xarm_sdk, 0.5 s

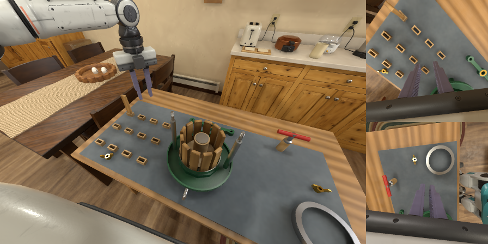R 380 -330 313, 0 0 -100, -93 36 0, 12. L 531 307 222, -1 -1 -100, 73 -69 0, 32. Base. Head 17 46. Camera 147 24 521, 67 21 -72, 29 -96 0
right.set_servo_cartesian([379.8, -329.8, 313.0, 179.9, 0.0, -110.8])
right.set_gripper_position(77)
left.set_servo_cartesian([531.0, 306.9, 221.6, -180.0, 0.5, 46.6])
left.set_gripper_position(213)
base.move(0.0, 0.0, 0.0)
head.move(17.1, 45.9)

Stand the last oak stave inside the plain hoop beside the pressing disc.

right.set_servo_cartesian([379.7, -330.1, 313.2, 179.8, 0.0, -110.8])
left.set_servo_cartesian([562.3, 406.3, 200.8, -179.8, 0.1, 68.2])
